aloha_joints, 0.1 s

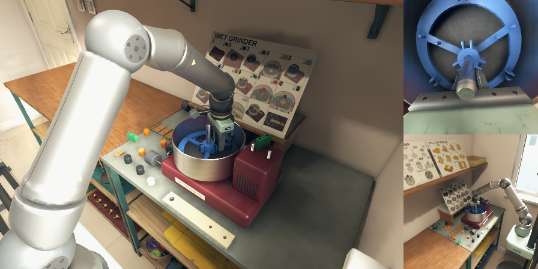R joints -2 34 -2 93 2 53 30, 595 5 968, 0 0 -100, 51 86 0, 24. Torso joints 537. Base. Camera 62 -350 1494, 62 50 -60, 63 -78 0
[-0.037, 0.600, -0.039, 1.623, 0.027, 0.917, 0.518, 0.22, 0.537, 0.000, 0.000, 0.000]

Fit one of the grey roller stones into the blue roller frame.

[-0.038, 0.585, -0.040, 1.615, 0.027, 0.940, 0.519, 0.22, 0.538, 0.000, 0.000, 0.000]
